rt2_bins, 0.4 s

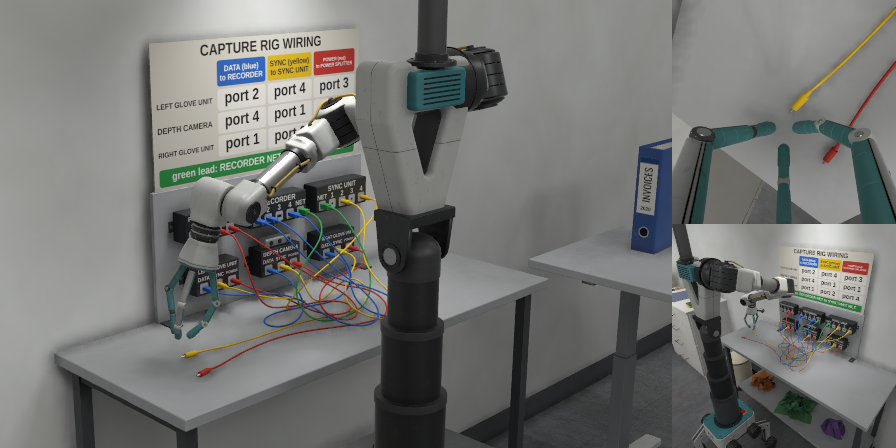R 450 212 66, 11 24 -96, -99 -10 -14, 24, tips 0 -18 199, 16 9 199, -16 9 199. Base. Camera -1193 1428 843, 68 -69 -26, -71 -70 1

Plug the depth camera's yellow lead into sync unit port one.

0 128 129 127 128 128 128 219 128 128 128 128 128 128 128 128 128 128 128 128
